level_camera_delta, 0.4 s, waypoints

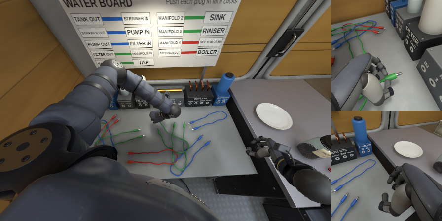R 374 497 161, -35 86 36, 72 0 69, 14, tips 17 26 107, 17 67 107, 6 44 74, -10 40 66, -22 39 60. L -54 628 413, 6 88 47, 99 -12 12, 3, tips 18 -33 107, 19 -58 108, 7 -45 63, -10 -43 56, -22 -42 51. Base. Head 25 54. Camera 701, 0 81 58, 100 0 0

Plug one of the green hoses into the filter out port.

R501500500500500500499t500500500i500500500m500500500r499500500l501500500 L490526555497508499497t501487493i502513493m500500501r500500500l501501501 B500500500 E499500
